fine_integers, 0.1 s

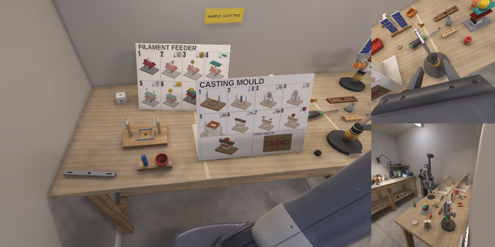R 370 -538 1049, 66 -13 -74, -19 -98 0, 52. Base. Head -5 47. Camera 19 145 1510, 68 -6 -73, -9 -100 0
37031,-53846,104866,28570,-2794,10969,5218,0,0,0,-867,8201

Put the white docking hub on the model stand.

36709,-53742,105358,28594,-2785,10958,5218,4,19,-1,-856,8199
